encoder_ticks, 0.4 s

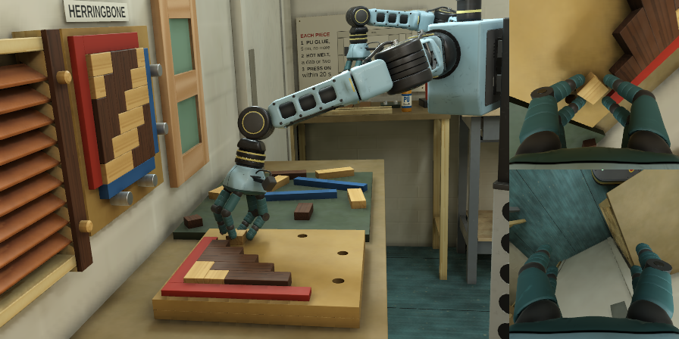R joints 106 45 -93 94 102 -98 -40, 492 -196 249, 0 0 -100, 0 100 0, 112, tips 19 -66 131, 19 66 131, -19 66 131, -19 -66 131. L joints 84 112 -103 81 -98 59 46, 240 744 62, 8 29 -95, 28 91 30, 24, tips 19 20 131, 19 -20 131, -19 -20 131, -19 20 131. Torso joints 746. Base. Camera -513 1551 462, 63 -74 -24, -77 -64 -7
3259,2557,989,3118,3212,937,1591,112,19,-66,131,19,66,131,-19,66,131,-19,-66,131,3002,3323,874,2965,937,2722,2568,24,19,20,131,19,-20,131,-19,-20,131,-19,20,131,746,0,0,2048

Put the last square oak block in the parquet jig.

3259,2555,989,3117,3212,937,1592,112,19,-66,131,19,66,131,-19,66,131,-19,-66,131,3001,3309,863,2943,884,2656,2596,25,19,20,131,19,-21,130,-19,-20,131,-19,20,131,746,0,0,2048
